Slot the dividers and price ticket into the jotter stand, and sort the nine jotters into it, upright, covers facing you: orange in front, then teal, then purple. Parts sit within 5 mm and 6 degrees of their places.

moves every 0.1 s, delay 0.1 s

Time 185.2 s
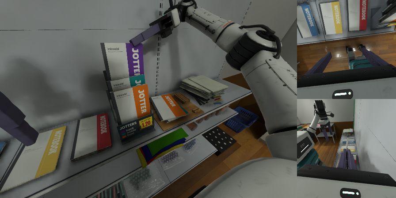C537 R483512354421539452456519588005e568514324 L431541268500600500589500547128e391487205 E472536

R494505495502499495500
R495509495502499496500
R498515495
R501522495e516507499
R502527495
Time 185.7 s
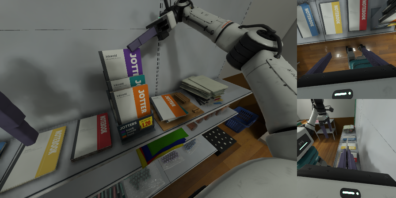C537 R481518351424545452456519588005e569514324 L431541268500600500589500547128e391487205 E472536

R503527495
R502522495
R502514497
R501506498
hold
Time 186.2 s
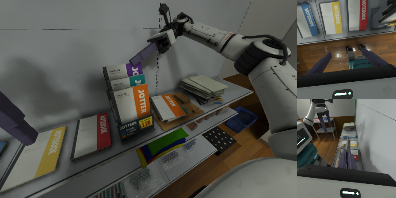C537 R482529349424545452456519588005e577519323 L431541268500600500589500546128e391487205 E472536

hold
hold
R500500500500500500510
R500500500500500500508
hold
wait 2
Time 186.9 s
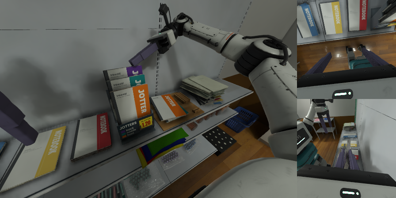C537 R482529349424545452456519588015e577519323 L431541268500600500589500547128e391487205 E472536

hold
R502496502
R505488505
R514487510503500495540
R527496517507501488540
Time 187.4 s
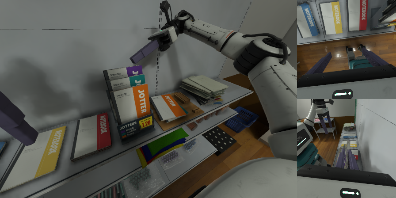C537 R484526350425545452456519588013e576518323 L431541268500600500589500547128e391487205 E472536

R537512520511502481540
R541530519514502477540e503483493
R538544516514501477540e510489493
R533553512513501478540
R530557509512501479540
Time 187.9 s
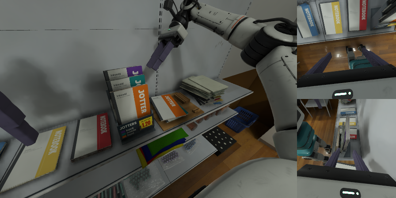C537 R503540360447578468465514593059e576510321 L431541268500600500589500546128e391487205 E472536

R528557507512501480540
R526557507512501480537
R526556507511501480500e509503497
R525555506510501481500e506502498
R523553505510501483500
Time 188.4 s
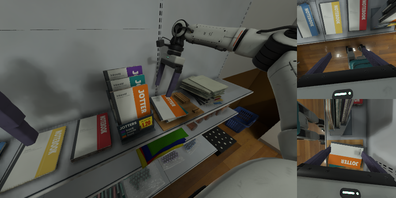C537 R518571364480597488470506595128e584513319 L431541268500600500589500547128e391487205 E472536

R519545504509501486500
R513533502506501490500
R507519501503500494500
R502507500501500497500
R500501500
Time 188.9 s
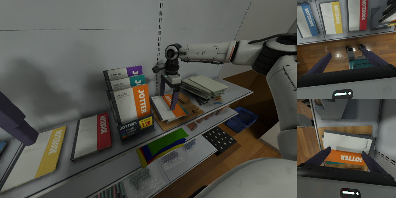C537 R526590365500600500472500596128e585516319 L431541268500600500589500547128e391487205 E472536

hold
hold
R500505500
R500511500
R501513500
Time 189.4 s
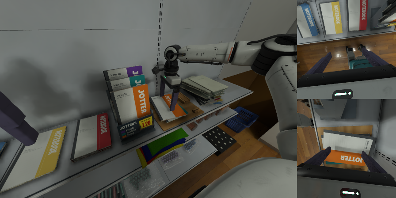C537 R526591365500600500472500596128e585516319 L431541268500600500589500547128e391487205 E472536

R501511500
R500509500
R500507499500501500500
R502504495500504500500
R504504489500508500500
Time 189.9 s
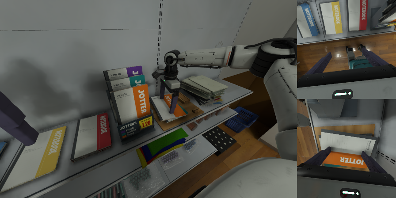C536 R526595365500600500473500596128e585518320 L431541268500600500589500547128e391487205 E472536

R508504481500514500500e517508494
R512504476500518500500e522508491
R513504474500519500500
R512504475500519500500
R509504480499515500500
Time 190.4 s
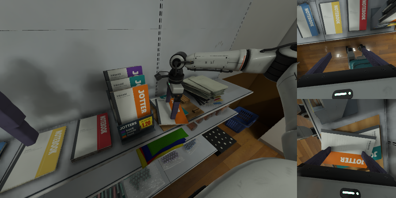C537 R530595354500600501501499600128e593520316 L431541268500600500589500546128e391487205 E472536

R507504486499510499500
R505504492499506499500
hold
hold
hold
R503504498500505500500
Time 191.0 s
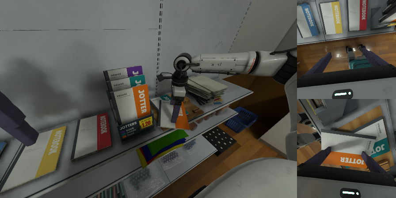C537 R532595350500600500514500599128e598521313 L431541268500600500589500547128e391487205 E472536

R504504498500511500500
R505504501499518500500
R504504504499524499500
R501504504500528499500
R499504503500530500500
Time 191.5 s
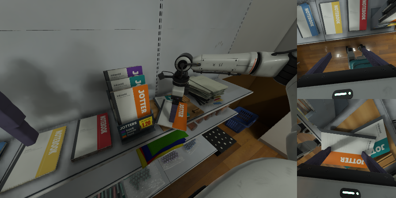C536 R533595350500600500538500593128e599521313 L431541268500600500589500547128e391487205 E472536

R497504502500530500500
R496504500500530500500
R498504498500530500500
R500504497499530500500
R503504496499529500500
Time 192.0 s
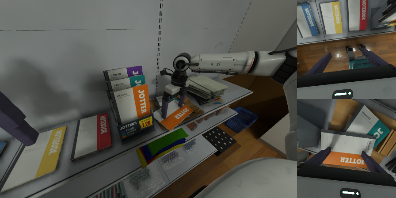C537 R532595350500600501581500559128e598521314 L431541268500600500589500547128e391487205 E472536

R505504495500527500500
R505504495500521500500
R503504497499515500500
R502504499499508500500
hold
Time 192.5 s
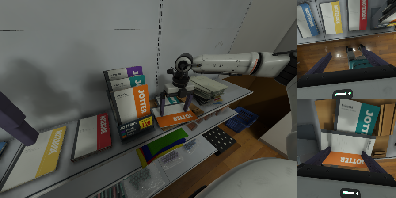C536 R533595349500600500598500522128e599521313 L431541268500600500589500546128e391487205 E472536

hold
R503496499500502502460
R506488499501504505460
R513482500504507512460
R520482499506510518500
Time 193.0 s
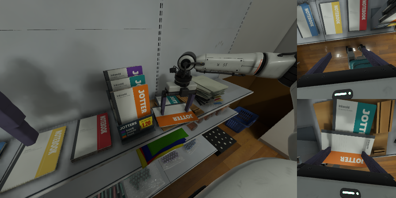C537 R535593348496600501598503517128e602522310 L431541268500600500589500547128e391487205 E472536

R524484499507511522500
R525487499507512524460
R524491499507512524460
R523495499508512524460e519561440
R523499500508512524460e508561440
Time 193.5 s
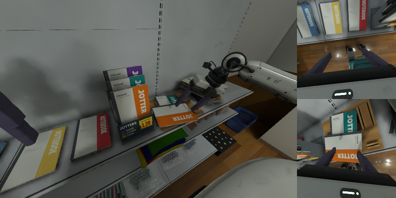C537 R547585348459589519591542500088e625547284 L431541268500600500589500547128e391487205 E472536

R523503499507512524460e498558440
R523505499507512525460e488553441
R522506499507512525472
R519508498507512525500e480534445
R517509498508512524500e482520447
